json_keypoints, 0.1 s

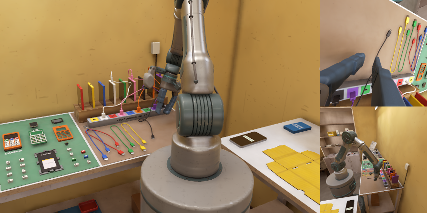R 478 61 71, -23 30 -93, -20 92 35, 24. Base. Camera -764 212 622, 91 -11 -39, -11 -99 3
{"arm": {"points": [505.1, 24.4, 182.4, 482.3, 40.5, 63.7, 473.5, 80.6, 78.9]}, "base": [0.0, 0.0, 0.000]}

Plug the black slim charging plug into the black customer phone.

{"arm": {"points": [498.5, 35.0, 178.2, 458.1, 49.9, 64.1, 451.7, 90.2, 80.0]}, "base": [-0.2, 0.1, 0.000]}
